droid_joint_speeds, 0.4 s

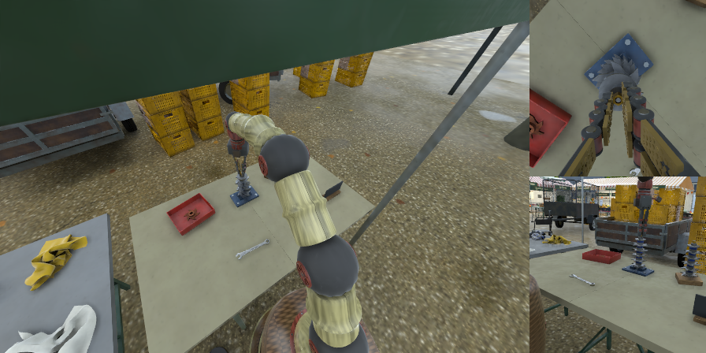R joints -10 31 18 62 0 69 -150, 741 123 215, 1 0 -100, -34 -94 -1, 11. Torso joints 165. Base. Camera 58 173 859, 68 -18 -71, -25 -97 0

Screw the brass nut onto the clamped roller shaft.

[0.00, 0.02, -0.01, -0.02, 0.00, 0.01, 0.48, 1.00, 0.000, 0.000, 0.000, 0.000]
